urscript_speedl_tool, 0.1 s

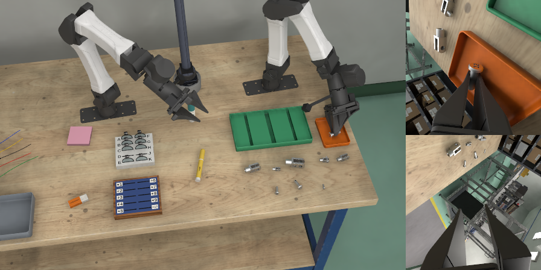R -30 1180 984, 74 51 -43, 66 -65 38, 34. L 414 1376 1061, 24 75 -62, -25 67 70, 11. Camera 1394, -2 79 61, 100 2 0

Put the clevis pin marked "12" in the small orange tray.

speedl(in_tool([0.000, 0.000, 0.000, 0.00, 0.00, 0.00]), a=5) # right
rq_move(138) # right
speedl(in_tool([-0.001, -0.003, 0.002, 0.00, 0.00, 0.00]), a=5) # left
rq_move(253) # left
